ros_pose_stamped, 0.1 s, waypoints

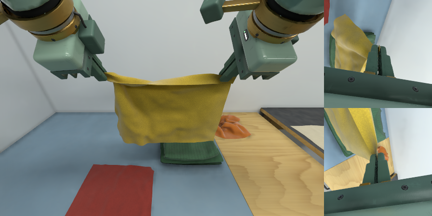R 470 -150 1232, 67 0 -75, 75 0 67, 3. L 468 141 1235, 67 0 -75, 74 9 66, 4. Base. Head 0 31. Camera 192 0 1312, 85 0 -52, 0 -100 0
right_pose: {position: {x: 0.4703, y: -0.1496, z: 1.2321}, orientation: {x: 0.660, y: 0.661, z: 0.251, w: 0.254}}
right_gripper: {position: 0.0027}
left_pose: {position: {x: 0.4684, y: 0.1412, z: 1.2349}, orientation: {x: 0.631, y: 0.689, z: 0.242, w: 0.262}}
left_gripper: {position: 0.0036}
base: {forward: 0.0000, left: 0.0000, turn_left: 0.000}
head: {pan: -0.001, tilt: 0.548}

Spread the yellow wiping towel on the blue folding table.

right_pose: {position: {x: 0.4699, y: -0.1486, z: 1.2325}, orientation: {x: 0.663, y: 0.658, z: 0.249, w: 0.256}}
right_gripper: {position: 0.0056}
left_pose: {position: {x: 0.4681, y: 0.1410, z: 1.2353}, orientation: {x: 0.634, y: 0.686, z: 0.241, w: 0.263}}
left_gripper: {position: 0.0061}
base: {forward: -0.0003, left: 0.0006, turn_left: 0.000}
head: {pan: -0.001, tilt: 0.552}
